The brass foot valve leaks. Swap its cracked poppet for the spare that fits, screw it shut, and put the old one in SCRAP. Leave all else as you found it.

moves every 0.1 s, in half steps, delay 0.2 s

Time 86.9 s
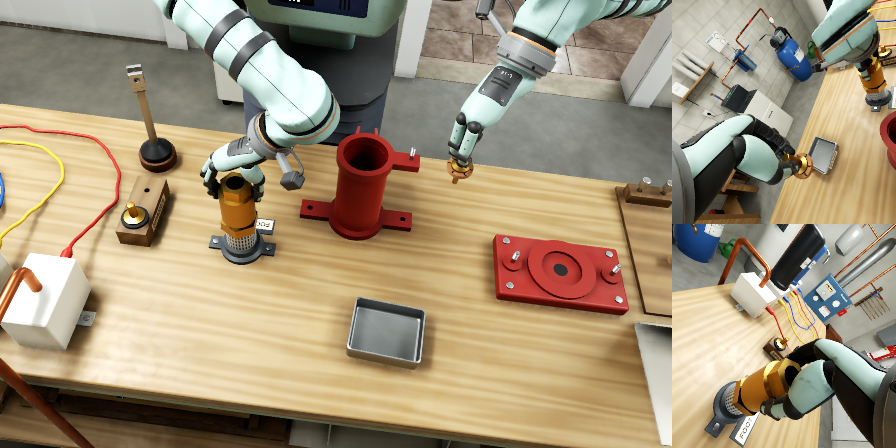C555 R478667383500600500405500531045t512510605i518568605m503567605e452602428 L552627372500600500560500580006t513470604i518451605m504452605e618605437

R497496503499560502500t500499500i500501500m500501500
R497498503499530502500m500501500
R497498503500502500500t501499500i500502500m500502500
R499498504500476500500t501499500i500503500m500502500
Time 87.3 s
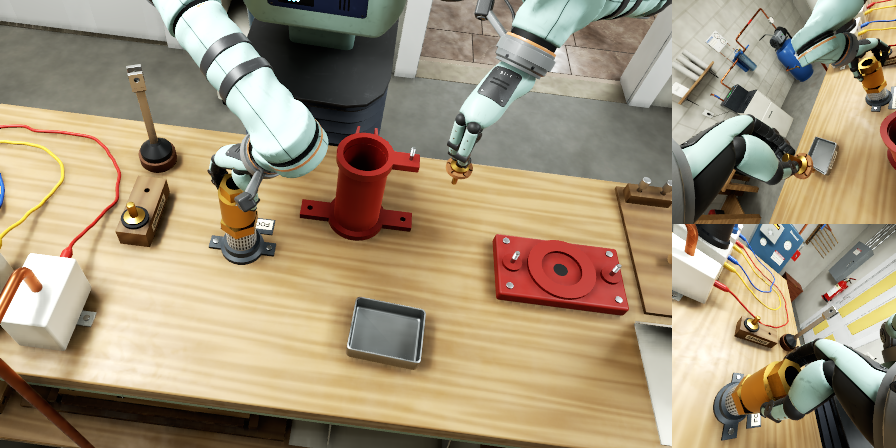C555 R477667382500600500427500568049t511508604i518570605m503569605e457607427 L552627372500600500560500580006t513470604i518451605m504452605e618605437

R499496504500454500500t501494500i500506500m500505500e487490502
R497496503500426500500t501495500i500504500
R497498503500404500500t501498500i500501500
R497496503500394500500i500499500m500501500
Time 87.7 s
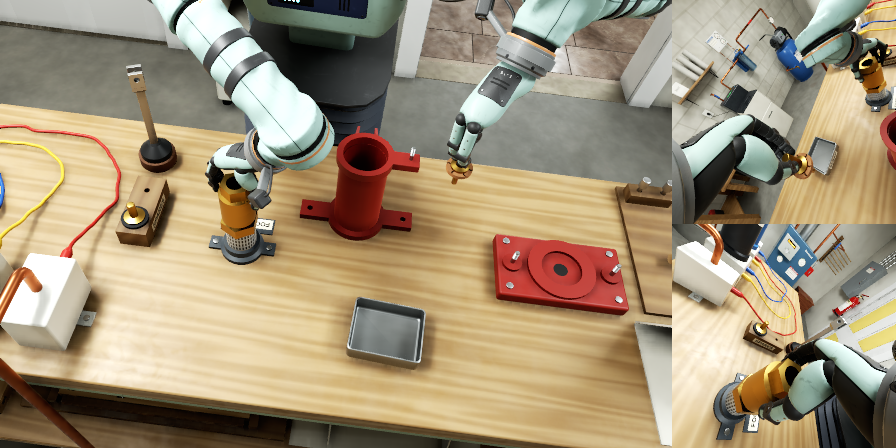C555 R477667382500600500408500539058t512504605i518575606m503573605e453603427 L552627372500600500560500580006t513470604i518451605m504452605e618605437

R499496504500394500500
R499496504500394500500t500501500e434480512
R497498503501394498500
R497498503501394498500
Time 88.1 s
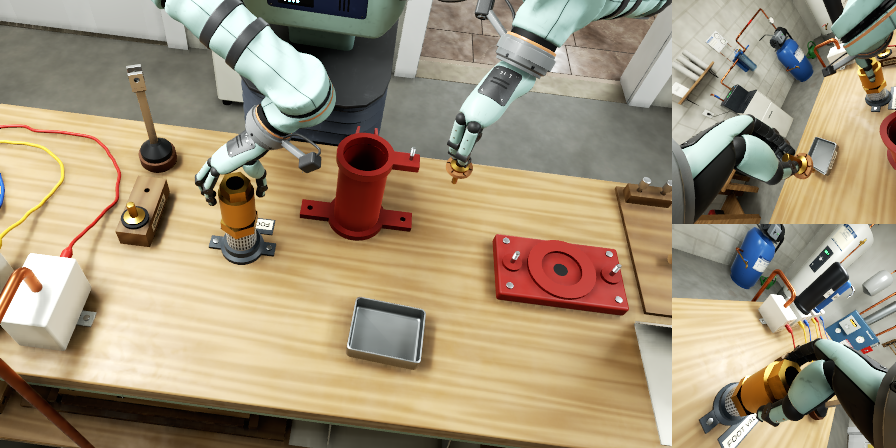C555 R478667383499600500408499460057t512504605i518574606m503574605e441596430 L552627372500600500560500580006t513470604i518451605m504452605e618605437

R497496503500394497500 Lt501493498m500504498
R497498503500394497500
R499498502500394500500
R499498502500394500500
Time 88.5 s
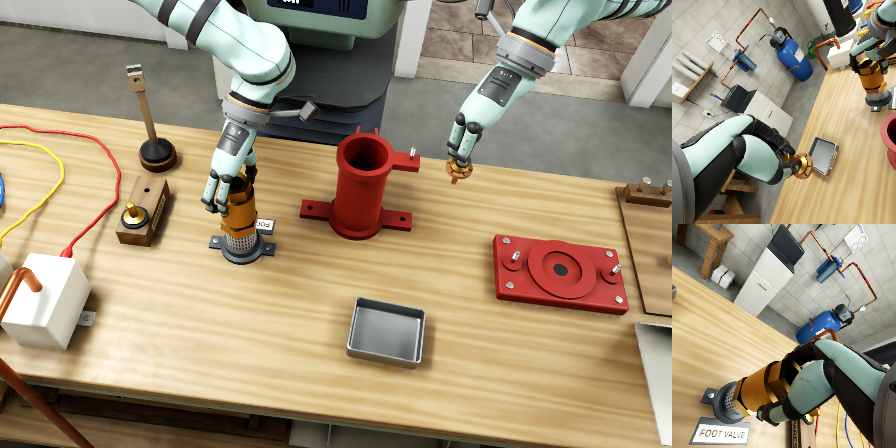C555 R478667383500600500476500403057t512504605i518574606m503574605e422595435 L552627372500600500560500580006t513470604i518451605m503453605e618605437

R497498503501398498500t500502500i500498500m500497500
R496496502500416497500t500508500i500493500m500495500
R496496499500444497500t500510500i500490500m500495500
R498498499501486498500t500504500i500501500m500495500
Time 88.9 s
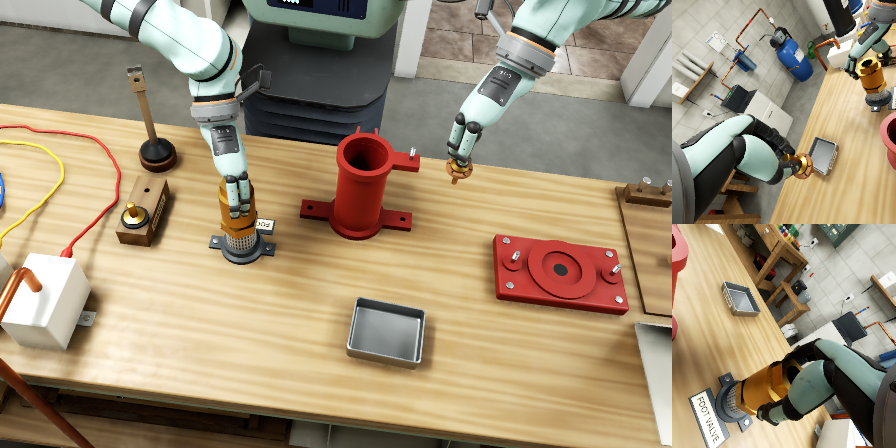C555 R478667383499600499539500408052t512507605i518572606m503572605e407600441 L552627372500600500560500580006t513470604i518451605m503453605e619606437

R500498503501526498500t500500499i500500499m501499500
R500498503501562498500t501513498i500492499m501496499
R500498503500584500500t503526495i499483498m500492498
R499498502499594502500t504534491i499478496m500488497
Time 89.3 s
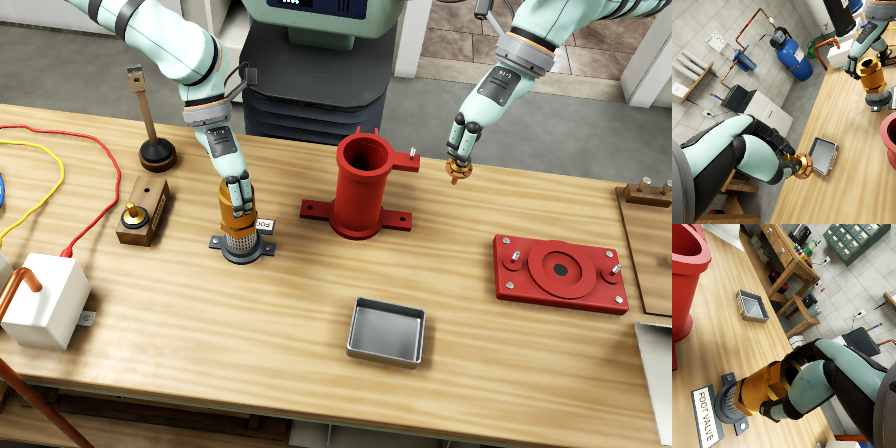C555 R477667383500600501519500402046t512511604i518570605m504569605e409600440 L552627372500600500560500580006t513470604i518451605m503453605e619605437

R499498502499598502500
R499498502500598500500t504534490i499477495m500487497
R497498500500598500500
R497498500499598502500t504533490i499478496
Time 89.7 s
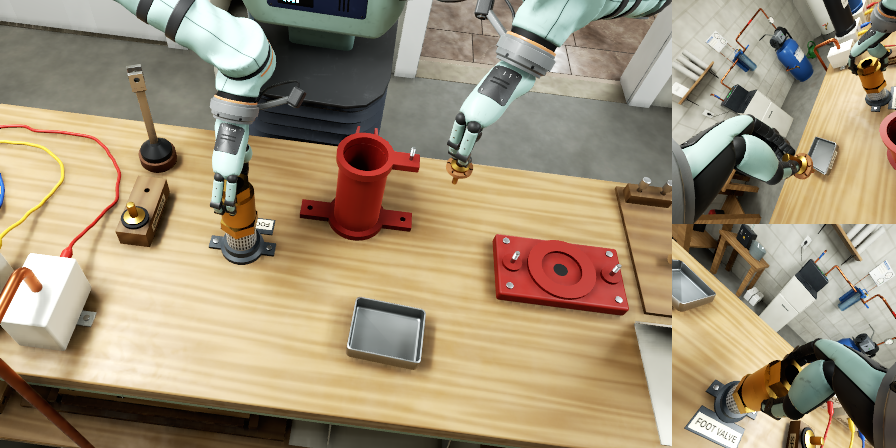C555 R478667383501600500457501410044t512512604i518569605m503568605e424595435 L552627372500600500560500580006t513470604i518451605m503453605e618605437

R499498502499596502500t503531492i499480497m501490498
R499498502499596502500t503528493i499483497m501491498
R496498502500596500500t503525495i499485498m501492499
R496498502500596500500t503523495i499486498
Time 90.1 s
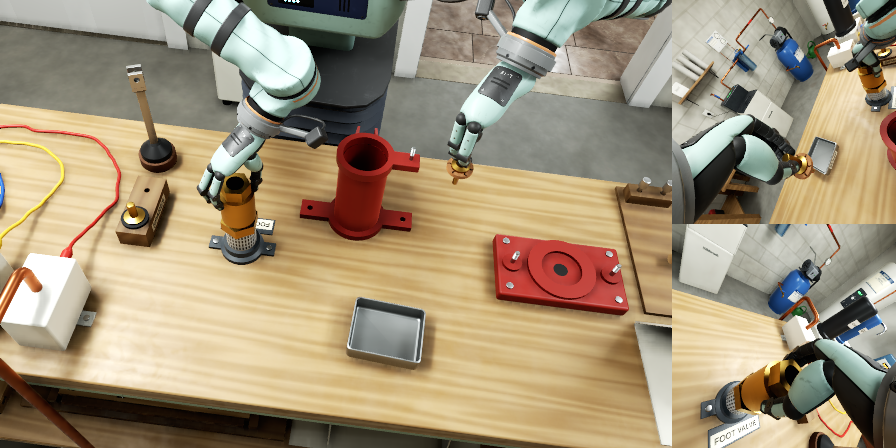C555 R478667383500600500408500461045t512511604i518569605m503568605e441596430 L552627372500600500560500580006t513470604i518451605m503453605e618605437

R497498503499596502500t503522496i499488499m500493499
R497498503499596502500t503521497
R497498503500594500500t502516498i500491499m500495499
R497498503500578500500t500506500i500497500m500498500
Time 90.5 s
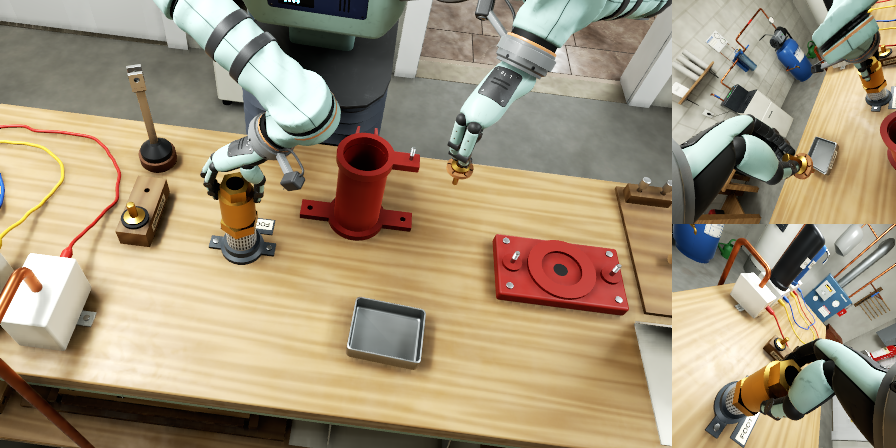C555 R478667383500600500405500531045t512510604i518569605m503568606e452602428 L552627372500600500560500580006t513470604i518451605m503453605e618605437

R497498503500558500500t500500499i500501500m500501500
R497498503500532500500t500499500m500501500
Rt501499500i500502500m500502500
Rt501498500i500502500m500502500
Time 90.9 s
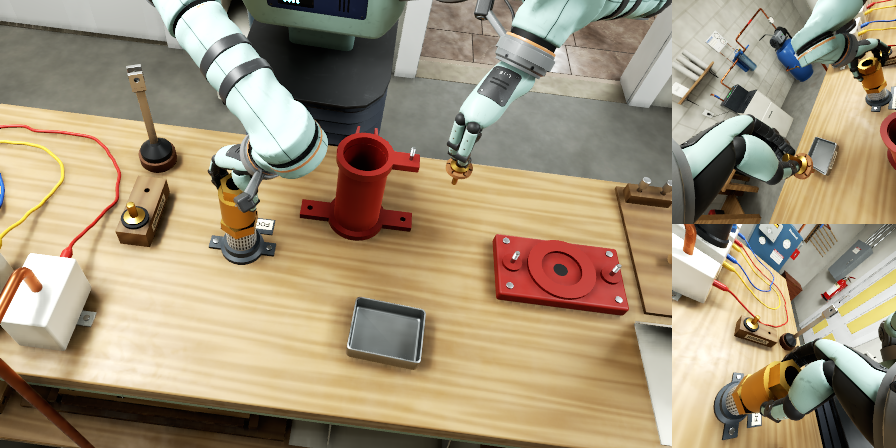C555 R478667382500600500428500570049t511508604i518570605m503569606e457607427 L552627372500600500560500580006t513470604i518451605m503453605e618605437

Rt501494500i500506500m500505500
Rt501495500i500504500
R496498505500496500500t501498500i500501500m501502500 L497496503
R496498505500478500500
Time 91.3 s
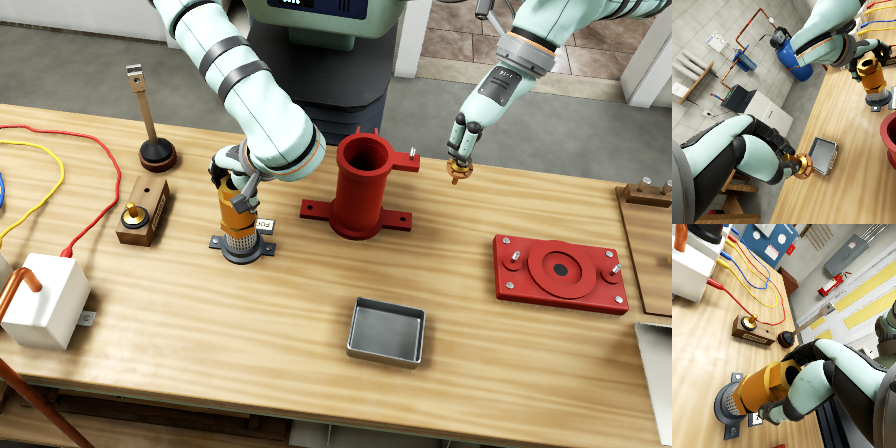C555 R478667382500600500428500570058t512504604i518575606m503573606e457607427 L552627372500600500560500580006t513470604i518451605m503453605e618605437

R499496504500454500500t500501500e489490504
R499496504500426500500t500501500
R497498503500404500500t500501500
R497498503500392500500
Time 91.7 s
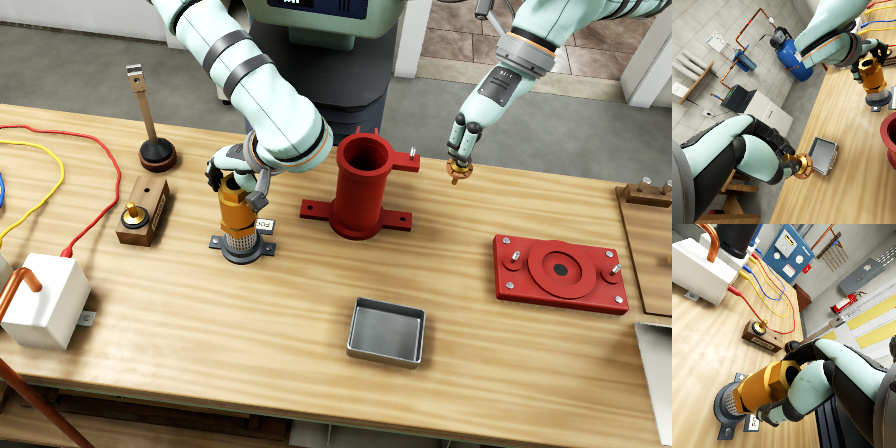C555 R478667382500600500409500542057t513504604i518574606m504574606e454604427 L552627372500600500560500580006t513470604i518451605m503453605e618605437

R497496503498392499500
R497496503498392499500e431478512
R497496503500392500500
R497496503501394498500
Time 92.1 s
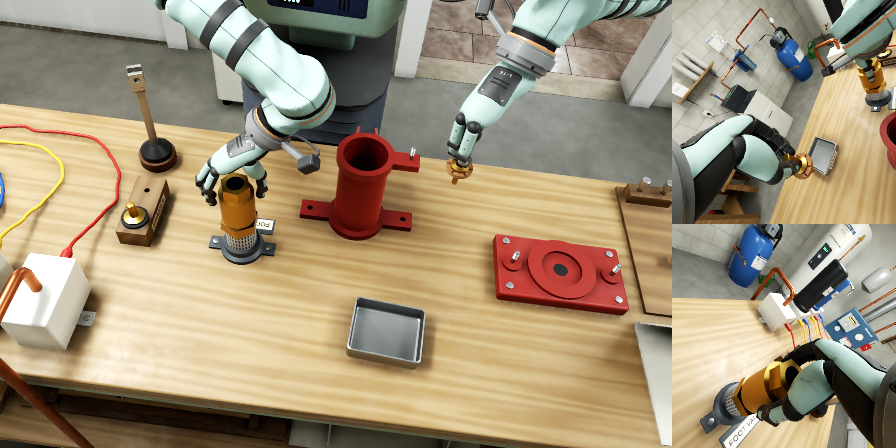C555 R477667382500600499408500461057t513504604i518574606m504574606e441596430 L552627372500600500560500580006t513470604i518451605m503453605e618605437

R500496503501392498500
R500498503500392500500
R497498503500394500500
R497498503501392498500
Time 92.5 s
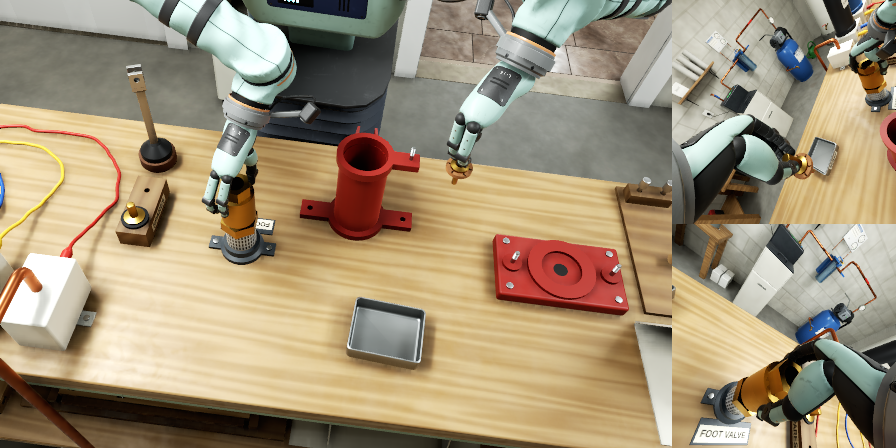C555 R478667383499600500466500406057t513504604i518574606m504574606e423595435 L552627372500600500560500580006t513470604i518451605m503453605e618605437

R496498502501396498500t500504500i500498500m500497499
R496498499500416497500t500506500i500492500m500495499
R497496500500444497500i500491500m500495500
R499498502500486497500t500505500i500501500m500495500
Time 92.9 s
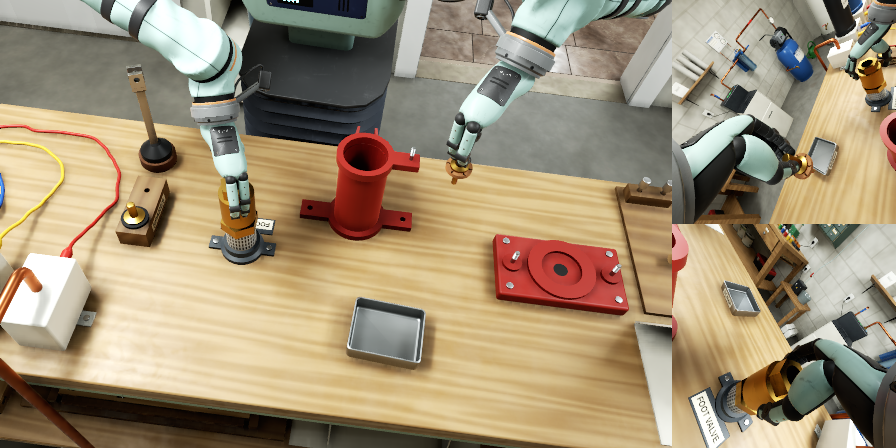C555 R477667383499600500539500408051t513507604i518571606m504571605e408600441 L551627372500600500560500580006t513470604i518451605m503453605e619605437

R499498502501526498500t500501500m500501500
R500498503503562500500t501513499i499492499m500497499
R500498503500586500500t502525495i499483497m500492498
R500498500500594500500t504534491i499477496m500487498
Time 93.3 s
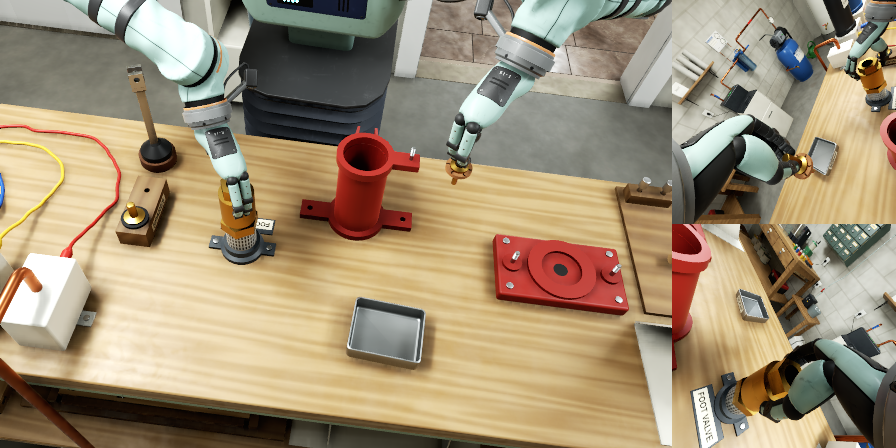C555 R477667383500600501527501404048t512510604i518571605m504570605e409599440 L551627372500600500560500580006t513470604i518451605m503453605e619605437

R500496500500598500500m500488498
R499496502499598502500t505534490i499477496m500488498
R499498502499598502500m500488497
R499498502499598502500t504533491i499479496m500489498
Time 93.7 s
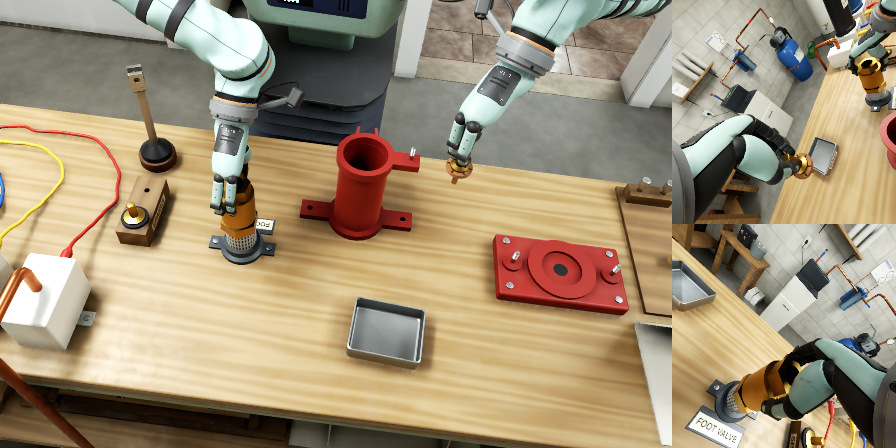C555 R477668383500600500458501409044t512511604i518569605m503568605e424595435 L552627372500600500560500580006t513470604i518451605m503453605e618605437

R497498500499598502500t504530492i499480496m501490498
R497498500500598500500t504527493i499482497m501491498
R497498500500598500500t503525495i499485498m501493499
R497498500499598502500t503523495i499486498
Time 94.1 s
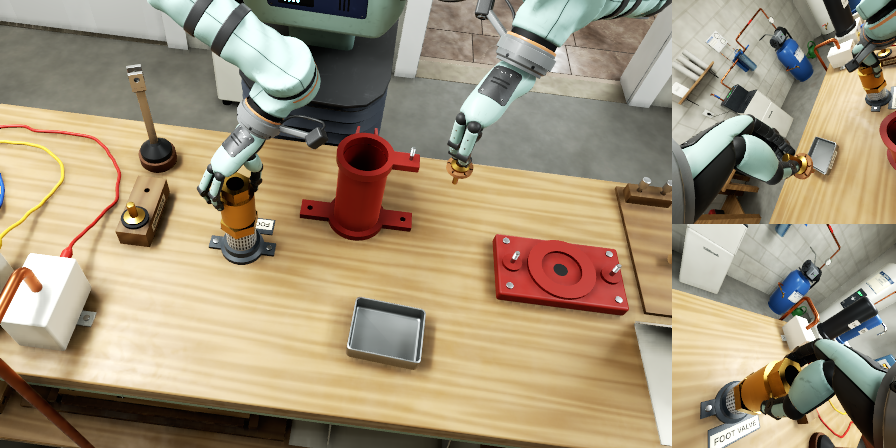C555 R478668383501600500408501460045t512511604i518568605m503567605e441596430 L552627372500600500560500580006t513470604i518451605m503453605e618605437

R497498503499596502500t504522496i499488498m500494498
R497498503500596500500t504521497m500494499
R497498503500594500500t503516498i500491499m500496499
R497496503500580500500t500506500i500497500m500499500
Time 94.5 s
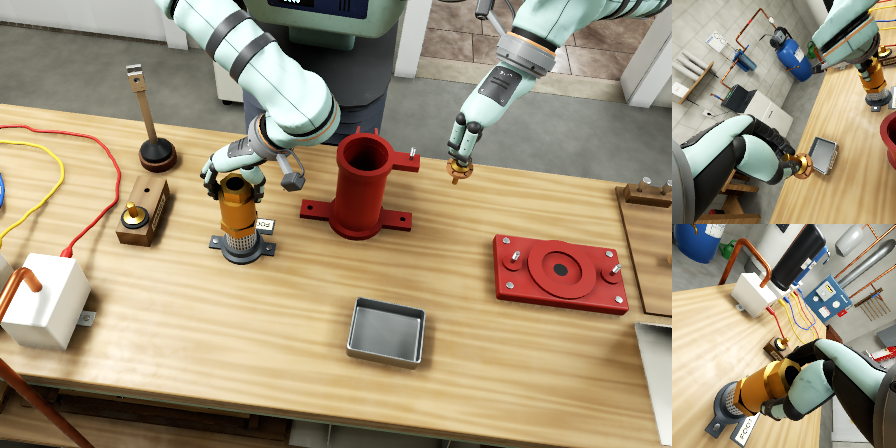C555 R478668383500600500405500531045t512510604i518569605m503568605e453602428 L552627372500600500560500580006t513470604i518451605m503453605e618605437

R497496503500560500500t499500500i500501500m500501500
R497498503499530502500t500499500i500501500m500501500
R497498503499502502500t501499500i500502500m500502500
R499496504500476500500t501498500i500502500m500502500e497500500
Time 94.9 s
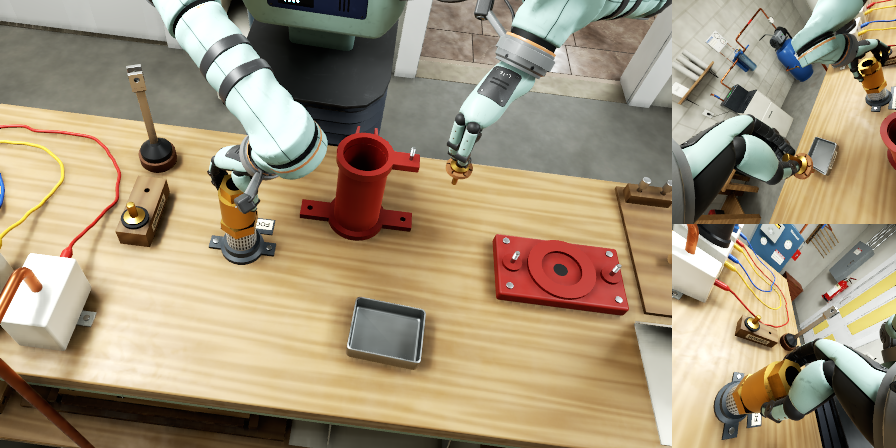C555 R478668382500600500427500568049t510508604i518570605m503569605e457607427 L552627372500600500560500580006t513470604i518451605m503453605e618605437

R499498504500454500500t501494500i500505500m501505500
R496498505500426500500t501495500i500504500
R496496505500404500500t501498500i500501500m500502500
R499496504500394500500t501501500
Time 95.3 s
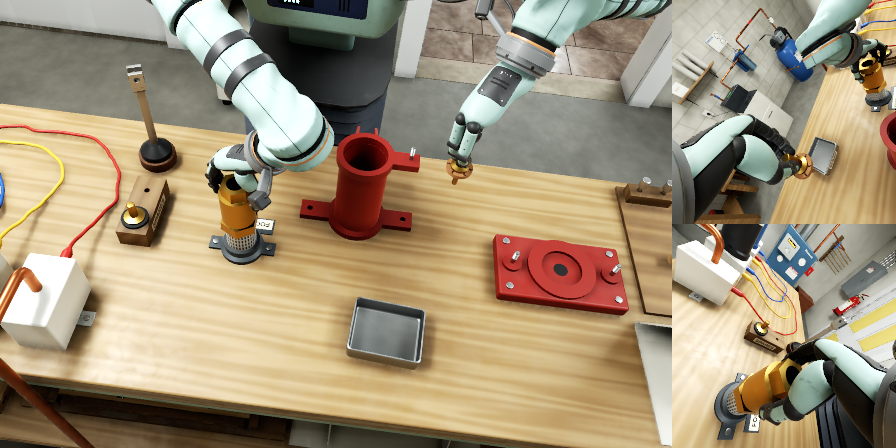C555 R477668382500600500408500539058t511504604i518574605m504574605e453603428 L552627372500600500560500580006t513470604i518451605m503453605e618605437

R500496503500392500500e444474510
R499496502500394500500t501501500
R497498503501394498500
R497498503501394498500
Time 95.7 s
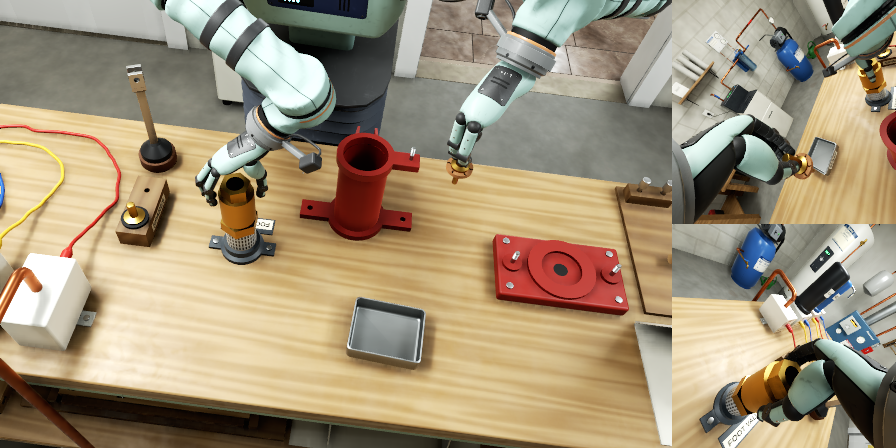C555 R478667382499600500408499460057t512504604i518574605m503574605e441596430 L552627372500600500560500580006t513470604i518451605m503453605e618605437

R497498503500394497500
R497498503500394497500
R497496503500394500500
R499496502500394500500
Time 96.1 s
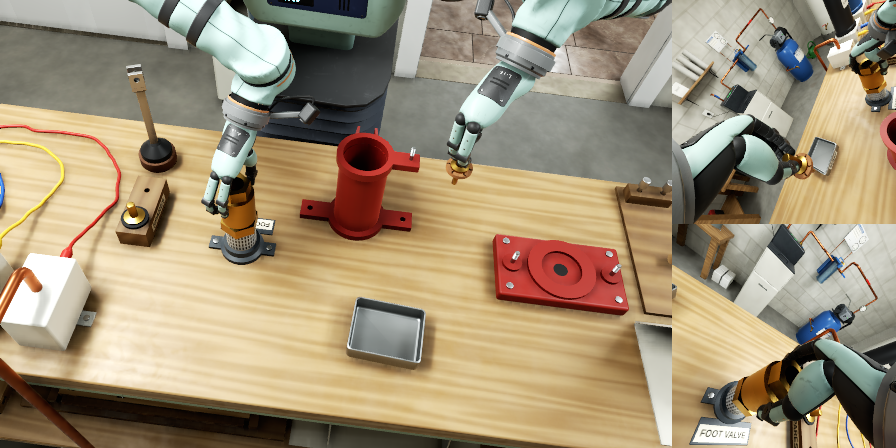C555 R477668383500600500476500403057t512505604i518574605m503574605e423595435 L552627372500600500560500580006t513470604i518451605m503453605e618605437

R499498502501398498500t500503500i500497500m500497500
R497498500500416497500t500505500i500495500m500495500
R496496499500444497500t500505500i500495500m500495500
R497496500500486497500t500505500i500495500m500495500
